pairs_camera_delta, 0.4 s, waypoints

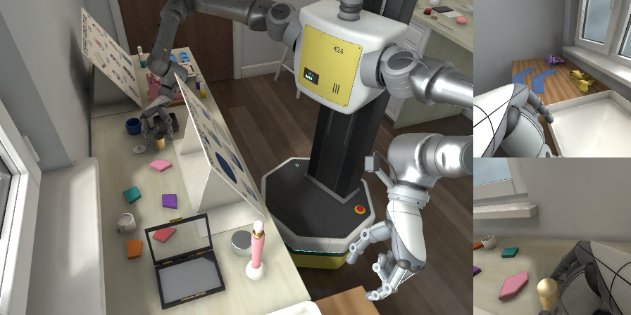R -262 -63 1184, 24 97 6, -93 25 -25, 31, tips 13 18 134, 17 83 136, 6 46 80, -11 43 71. L 221 209 616, -53 71 47, -27 -66 70, 35, tips 13 -15 134, 16 -86 136, 7 -47 80, -11 -44 71. Base. Camera 1558, 0 -72 -69

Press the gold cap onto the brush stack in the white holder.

R: position x=+0 y=+0 z=+0 rotation rx=-0.5 ry=+0.4 rz=+0.6 grip=-11 thumb thumb_x=+2 thumb_y=+7 thumb_z=+0 index index_x=+0 index_y=-10 index_z=+0 middle middle_x=+0 middle_y=+0 middle_z=+0 ring ring_x=+0 ring_y=+0 ring_z=+0 | L: position x=+0 y=+0 z=+0 grip=+1 thumb thumb_x=+0 thumb_y=+0 thumb_z=+0 index index_x=+0 index_y=-1 index_z=+0 middle middle_x=+0 middle_y=+0 middle_z=+0 ring ring_x=+0 ring_y=+0 ring_z=-1 | base forward=+0 left=+0 turn_left=+0.0
